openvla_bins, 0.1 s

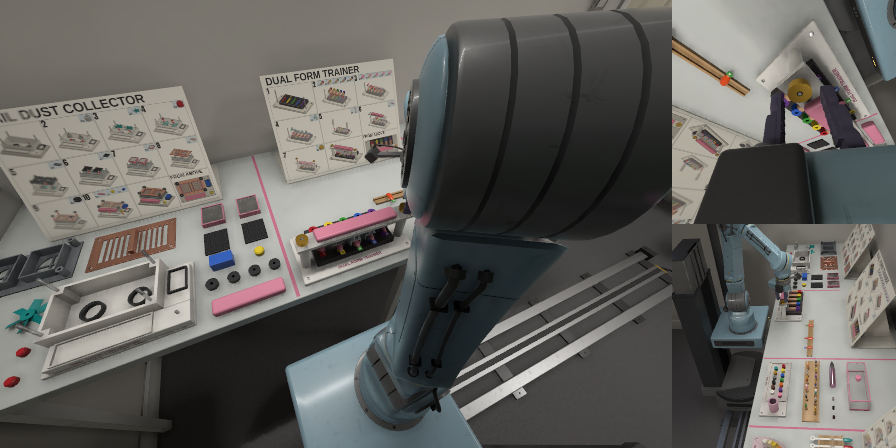R 161 -64 558, 0 66 75, -16 74 -65, 36. Base. Camera 502, 0 -66 -75

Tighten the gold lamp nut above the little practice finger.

125 128 127 128 101 98 128 128 128 128
